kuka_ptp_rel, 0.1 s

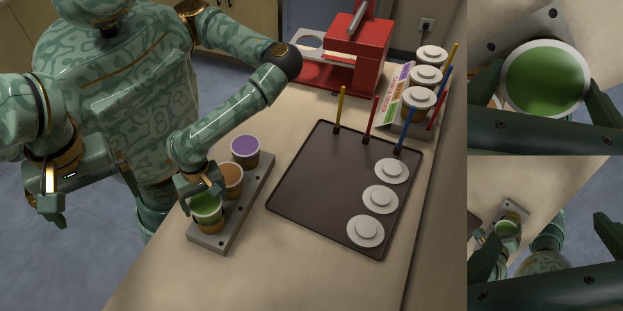R joints 148 52 -107 102 -106 137 -158, 393 -277 471, 0 0 -100, -39 -92 0, 110. L joints 98 3 -104 108 -125 90 56, 344 -60 146, 8 -5 -100, -41 -91 1, 92. Torso joints 339. Base. Camera 794 -328 936, -49 42 -77, 74 66 -11

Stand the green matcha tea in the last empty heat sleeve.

L: PTP_REL {A1 -0.86, A2 -0.16, A3 -0.78, A4 -0.36, A5 -0.77, A6 -0.68, A7 0.38}
L: GRIP(84.6)
